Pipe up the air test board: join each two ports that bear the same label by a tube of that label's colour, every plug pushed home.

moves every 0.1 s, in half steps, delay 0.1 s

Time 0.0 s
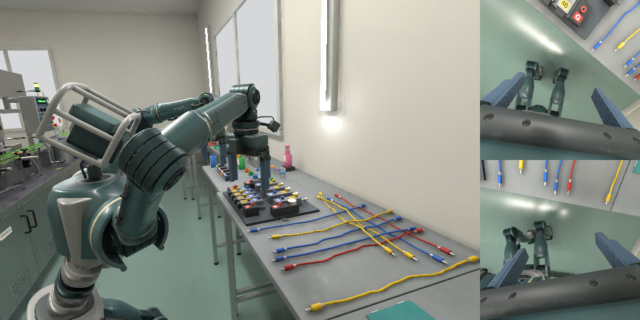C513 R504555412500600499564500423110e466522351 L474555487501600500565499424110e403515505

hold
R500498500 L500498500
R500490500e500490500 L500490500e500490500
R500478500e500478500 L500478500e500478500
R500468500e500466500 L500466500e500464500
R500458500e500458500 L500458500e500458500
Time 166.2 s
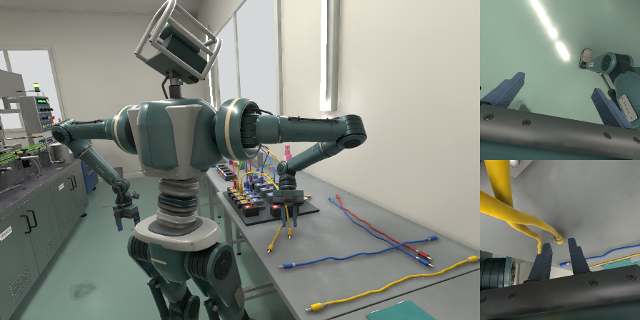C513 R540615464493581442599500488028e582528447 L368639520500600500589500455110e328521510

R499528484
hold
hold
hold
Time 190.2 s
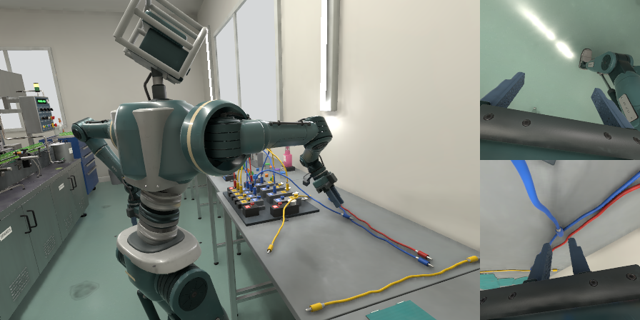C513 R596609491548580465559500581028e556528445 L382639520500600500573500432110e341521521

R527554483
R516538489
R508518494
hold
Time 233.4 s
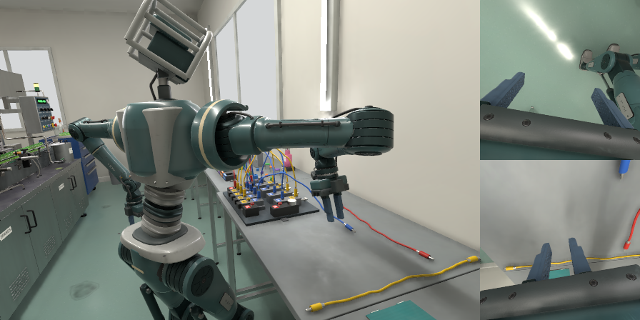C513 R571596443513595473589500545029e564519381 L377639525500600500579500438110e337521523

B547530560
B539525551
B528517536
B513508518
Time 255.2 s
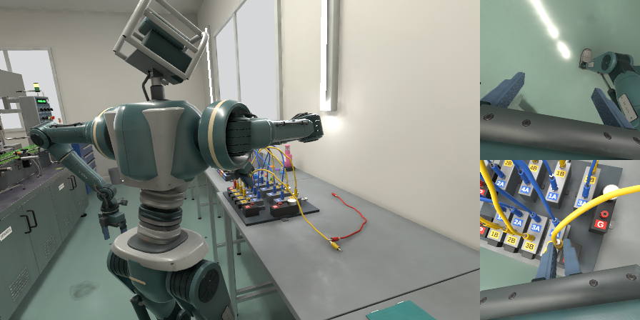C513 R506589512541581542573499431013e554527470 L361639502500600500588500453110e321521492

R503536514e492518506
R504514502
hold
hold
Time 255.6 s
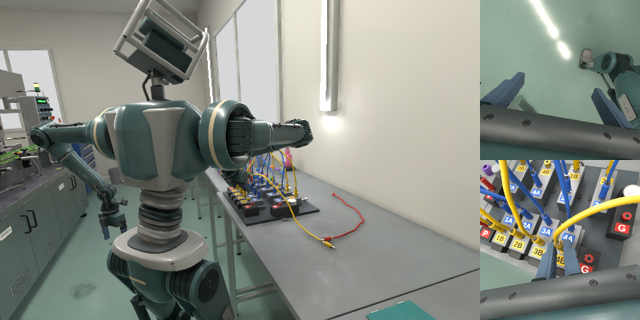C513 R505595517544576548573500432013e550531474 L361639502500600500588500453110e321521492

hold
hold
R500510498498500498500
R498516496
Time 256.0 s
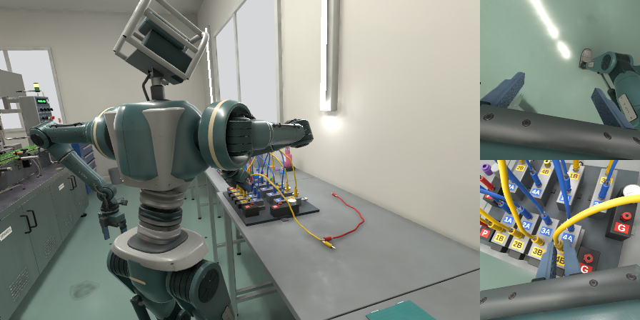C513 R505595517544576548573500432013e550531473 L361639502500600500588500453110e321521492

R498516496
R500512500
R502508502
R504504502
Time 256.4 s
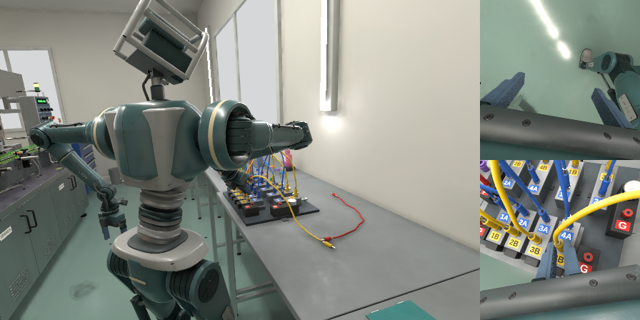C513 R505598517545576547573499432013e549533474 L361639502500600500588500453110e321521492

R502506500
R500512498
hold
hold
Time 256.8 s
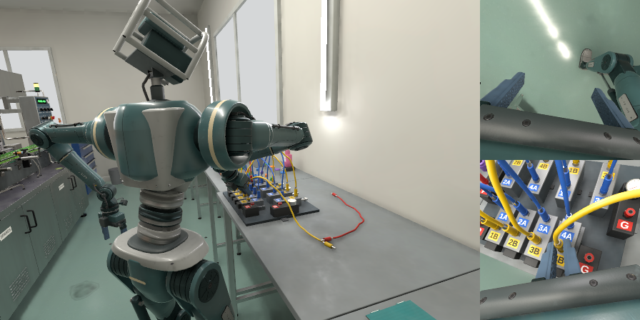C513 R505600517545576548573499432013e549534474 L361639502500600500588500453110e321521492

hold
R500512500
R502520500
R502528500
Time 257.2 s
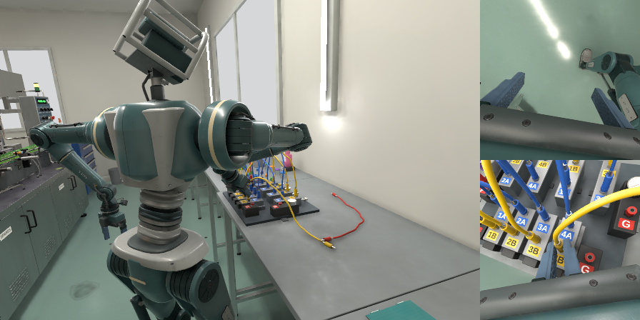C513 R505601517545575548573499432013e549535474 L361639502500600500588500453110e321521492

R502534500
R502530500
R502526500
R502514500
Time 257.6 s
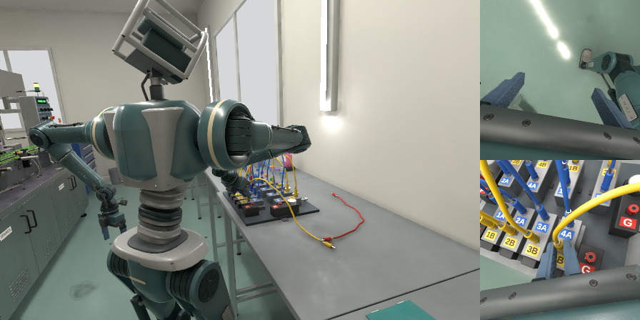C513 R504602517546574549573500432012e548537474 L361639501500600500588500453110e321521492

R502502500e506488498
R502498500
hold
hold
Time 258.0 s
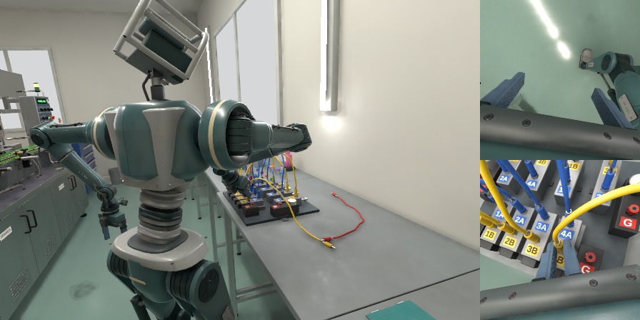C513 R505602517545576547573499432012e549535474 L361639502500600500588500453110e321521492

R500498500500500500511
hold
R500500500
hold
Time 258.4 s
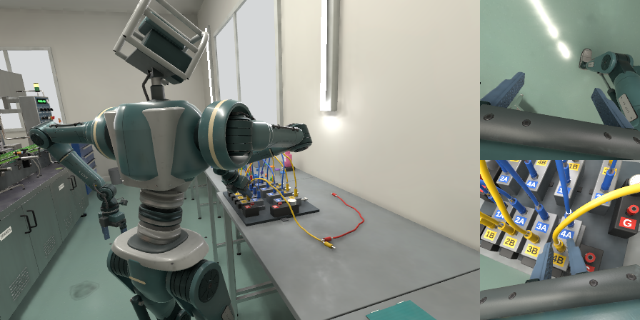C513 R505602517545576547573499432023e549535474 L361639502500600500588500453110e321521492

R498498498
R489476486498500500500
R479446471496498502500
R488424455485494513500
R508418446471490525503e560440444
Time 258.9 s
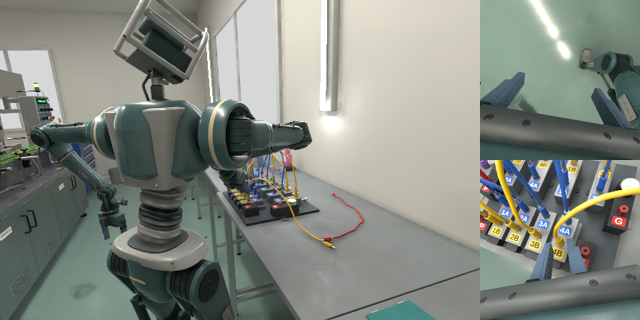C513 R502595513543578546574499433023e549533474 L361639502500600500588500453110e321521492

R536428443461486532500
R552446446454482536500
R568466445454478536500
R582480441455472532500
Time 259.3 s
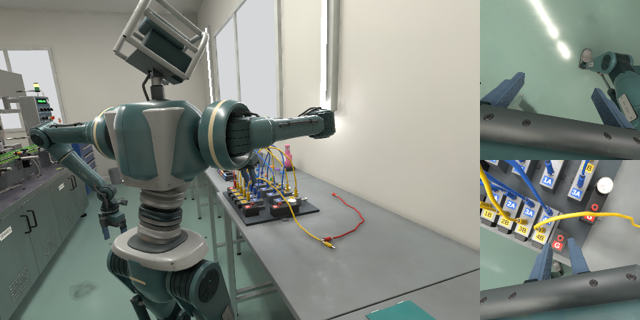C513 R510581501519595524581498442026e564522457 L361639502500600500588500453110e321521492

R593500434463464524500
R599518428469458517503
R599534420474452511500e517508387
R596540416478450505500e506506400
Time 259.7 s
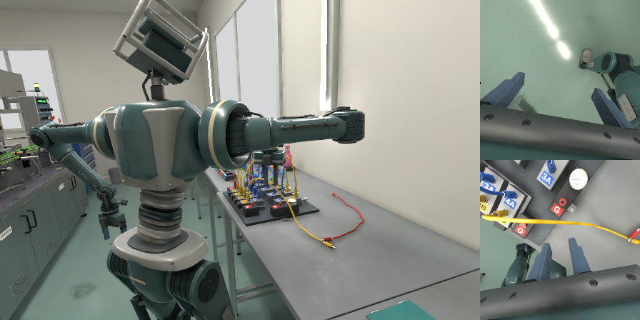C513 R529582487500600501594500465029e574522429 L361639502500600500588500453110e321521492

R590544410480448503500e500506404
R584544403478446501500
R582544397476444499500
R578542395474444497500
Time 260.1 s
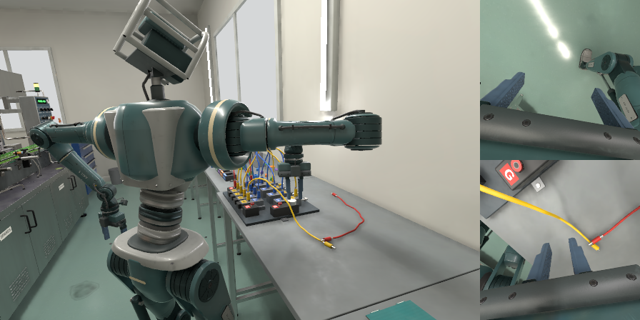C513 R548591468500599485600500502029e574524409 L361639502500600500588500453110e321521492

R576542395472444493500
R574544395472446491500
R558544416478456491500
R538540444486470493500
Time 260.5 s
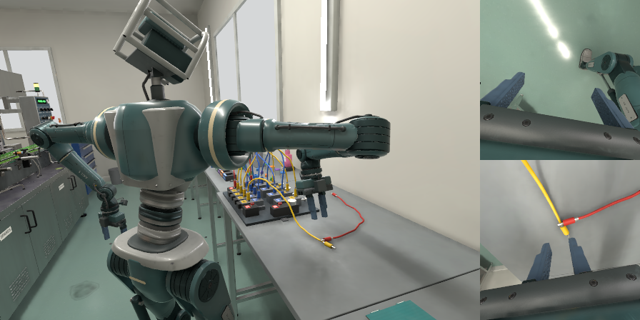C513 R563600446513594469592501539029e571525394 L361639502500600500588500453110e321521492

R519526473492484496500
hold
R500500500
hold
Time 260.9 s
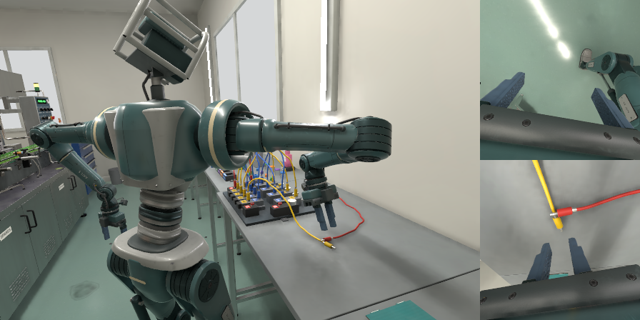C513 R567605441518592466588501548029e570526391 L361639502500600500588500453110e321521492

R502502500
R504516498492494494500
R508534492480488489500
R510550490469486483500
R510556490465488477500e518532597
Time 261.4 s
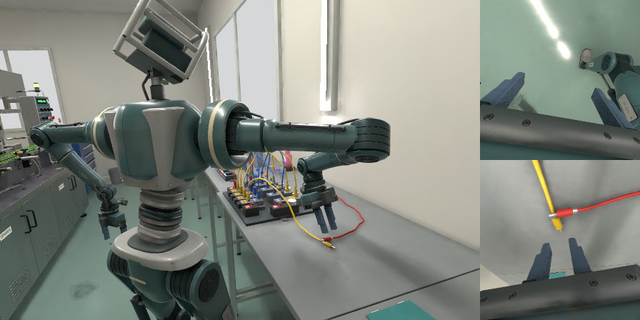C513 R568608440523589461586500552029e571527395 L361639502500600500588500453110e321521492

R506550494467492479500
R504534496475496483500
R498520500
R496510506496500496500
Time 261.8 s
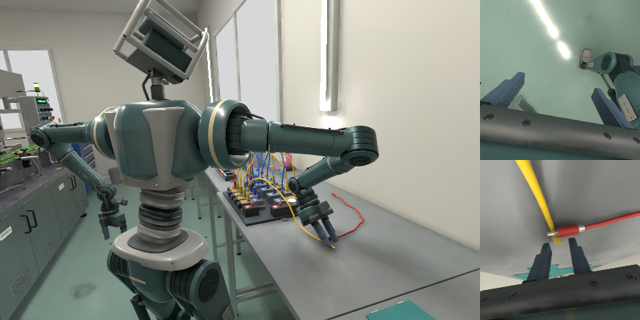C513 R569618439538574444582501557029e574534413 L361639502500600500588500453110e321521492

R494504510
R492502512
R491502514
R494502512
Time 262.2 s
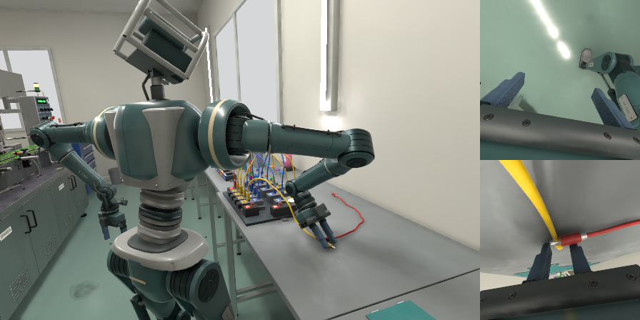C513 R568619440539572443582500557029e573535417 L361639502500600500588500453110e321521492

R498504504
R500506498
hold
hold
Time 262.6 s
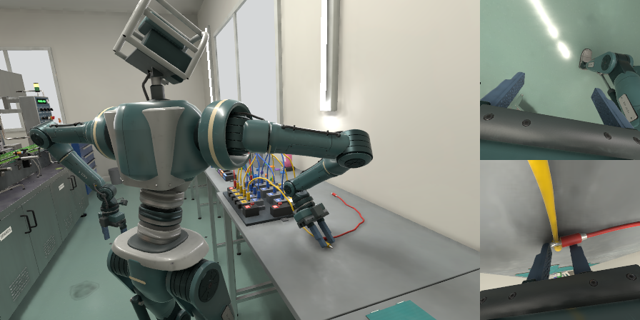C513 R567619442539572443582500557029e573536418 L361639502500600500588500453110e321521492

hold
R498502496500500500495
R496500496500500500471
hold
hold
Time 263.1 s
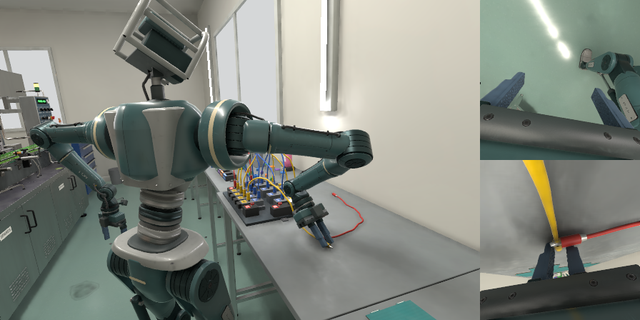C513 R567619441539572443582500557015e573536418 L361639502500600500588500453110e321521492

hold
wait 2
R496498492
R491496486
R485492479
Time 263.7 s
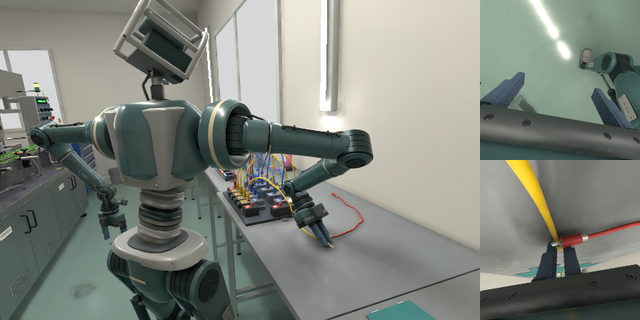C513 R567619441539572443582500557012e573536418 L361639502500600500588500453110e321521492

R481488479
R481480481
R485470485
R488456494
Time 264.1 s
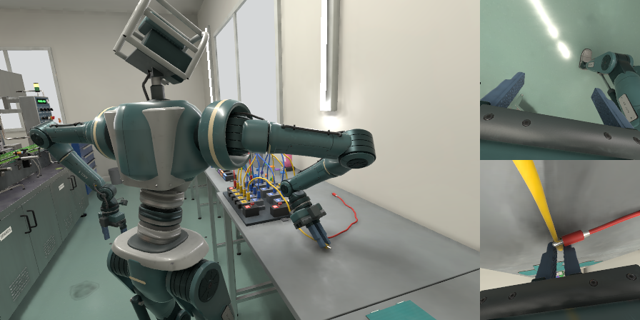C513 R563617437539572443582500557012e573535414 L361639502500600500588500453110e321521492

R492450502
R496466504
R500486502
hold
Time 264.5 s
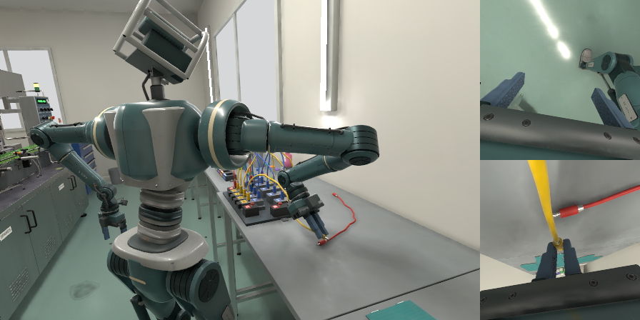C513 R561608436539573443582500557012e574532411 L361639502500600500588500453110e321521492

hold
hold
R507498532512496508500
R513496569525490519500
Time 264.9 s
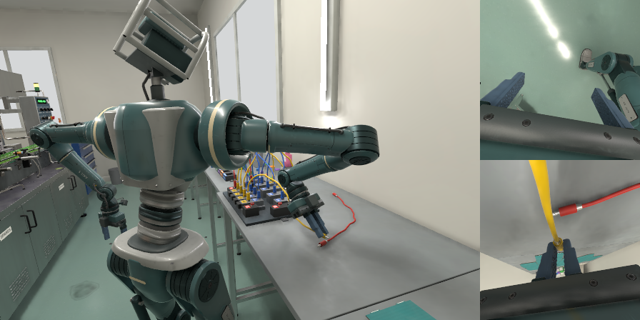C513 R561608436539573444582500557012e574532411 L361639502500600500588500453110e321521492

R520490605537488528500e502476494
R523486623541486532500e502478502
R524484635541486532500e504482510
R522482635539488532500e503488522
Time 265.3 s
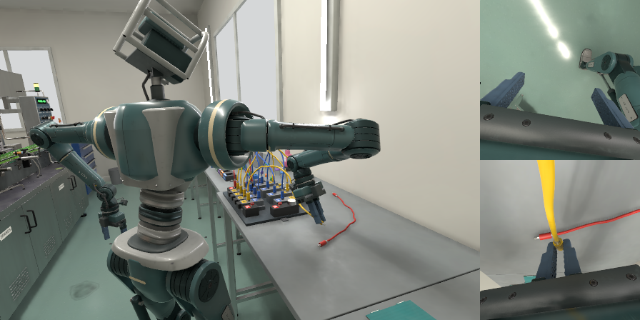C513 R565606459526591467577501564012e574528410 L361639502500600500588500453110e321521492

R520480637537490530500
R520478635533492527500
R518480635531492527500
R517478633529494527500
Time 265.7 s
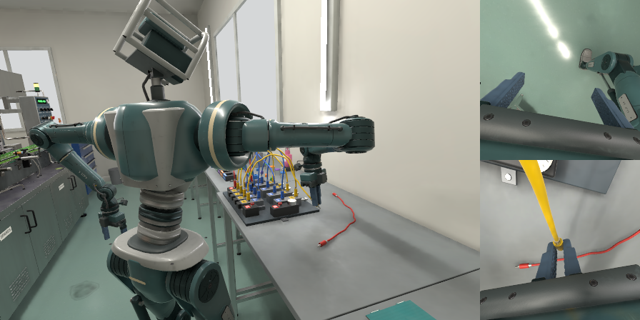C513 R570602487507599492572500569012e574527417 L361639502500600500588500453110e321521492

R515476633527496525500
R511476633527496523500e489506582
R505476632527496525500
R499472632527498525500
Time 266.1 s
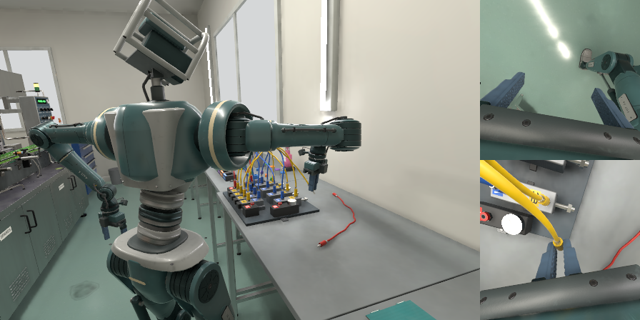C513 R573597514489599511569500572012e573529432 L361639502500600500588500453110e321521491

R487472630529498529500
R469472629531498531500
R443472620535498535500
R418478607536500538500e466532551
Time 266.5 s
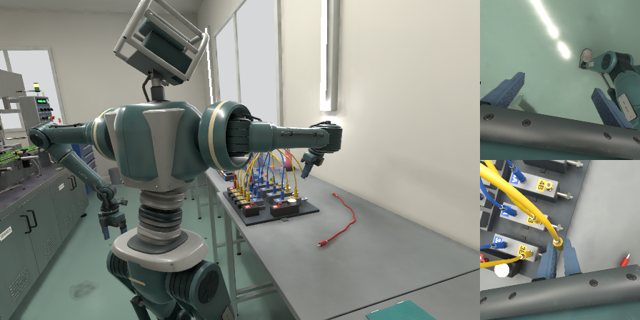C513 R569590541468590531568499573012e567533450 L361639502500600500588500453110e321521491

R402502586532500537500e469540533
R401526568529500531500
R426548543517500519500
R459550522508500508500
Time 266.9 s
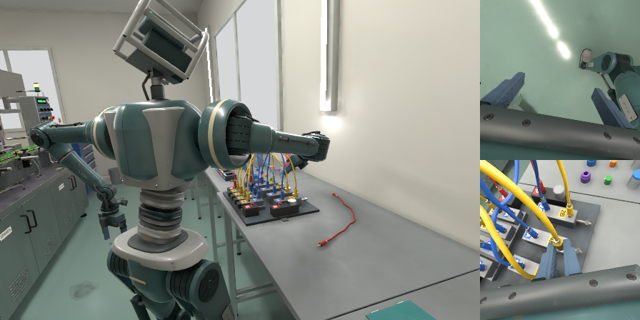C513 R549592558448571548568499573012e560541459 L361639502500600500588500453110e321521492

R484534509
R494516502
R500502500
hold
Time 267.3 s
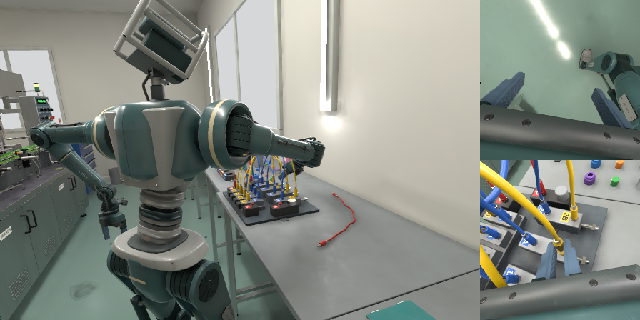C513 R546598560447569550568499573012e556546461 L361639502500600500588500453110e321521492

hold
hold
R498508498
R498516496
R498518498
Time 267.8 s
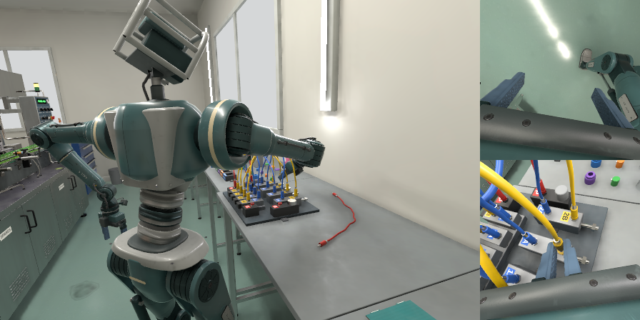C513 R546598560447569550568499573012e556546461 L361639502500600500588500453110e321521492

R500512500
R498506502
R498504504
R498508502
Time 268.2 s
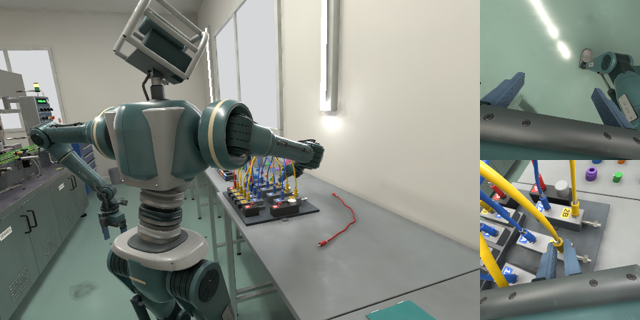C513 R546601560447569549568499574012e556548462 L361639502500600500588500453110e321521492

R500512500
R502510498
hold
hold
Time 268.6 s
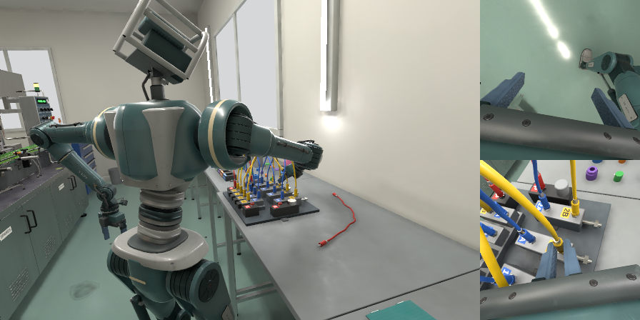C513 R545602560447568550568499574012e555548462 L361639502500600500588500453110e321521492

R502514500
R500524500
R502530500
R502534500
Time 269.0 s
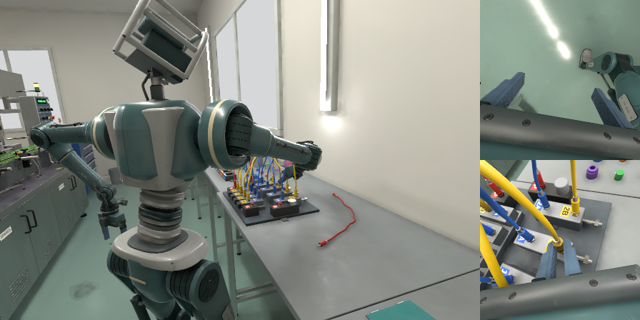C513 R545603560446568550568499574012e554549463 L361639501500600500588500453110e321521492

R502532500
R502526498
R502514500
R502502500
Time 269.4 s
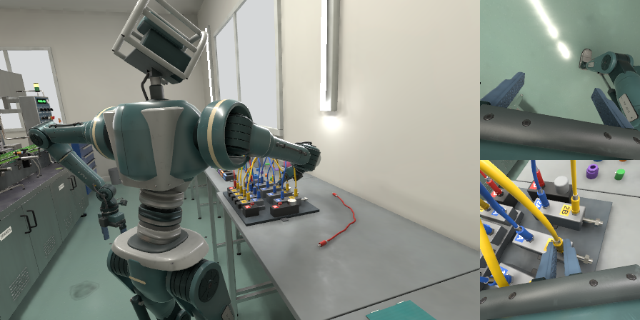C513 R545604560446568550568499574012e553550463 L361639501500600500588500453110e321521492

R502500500
hold
hold
R502500500500502498511
hold
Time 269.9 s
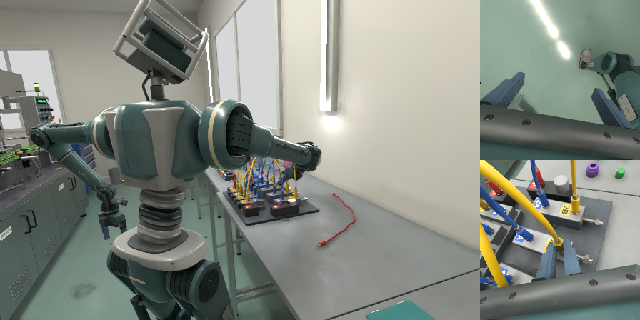C513 R545604560446568549568500574012e554550463 L361639502500600500588500453110e321521492

hold
hold
R508486492
R525464479498502500500e529474473
